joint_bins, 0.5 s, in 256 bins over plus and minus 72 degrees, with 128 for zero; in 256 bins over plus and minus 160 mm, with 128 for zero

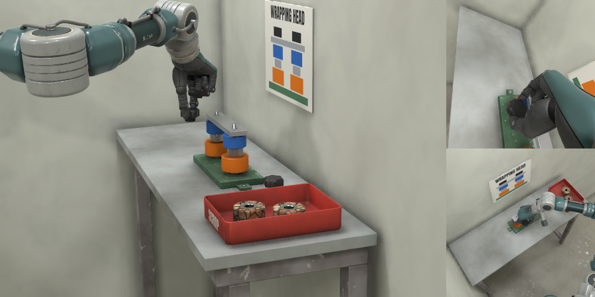R joints 65 82 -60 108 95 -60 -12, 500 -314 129, -1 0 -100, 82 58 0, 16, tips 15 25 124, 15 68 125, 6 44 63, -10 42 57, -22 42 52. Torso joints 634. Base. Camera -349 -1557 455, 58 77 -26, 79 -61 -3

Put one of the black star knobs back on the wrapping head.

144 106 125 92 146 104 81 4 128 128 128 128 128 128 128 128 128 128 128 128 128 129 127 127 128 128 128
